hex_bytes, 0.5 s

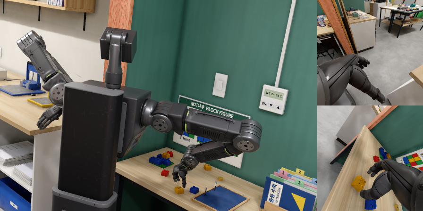R 190 741 1553, 19 98 11, -47 0 88, 46, tips 13 10 104, 20 69 105, 5 68 105, -8 34 55, -18 33 50. L -462 594 1745, -26 82 52, 71 -21 67, 81, tips 13 10 103, 18 -89 104, 3 -89 105, -11 -90 102, -24 -88 86. Base. Camera 790, 3 25 97, 99 -12 0

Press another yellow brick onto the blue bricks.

85580494F80080080094A8008568008007A28008077A7801800800800800800800800800800800800800000800800800800800800800800800800800800800800800800800800
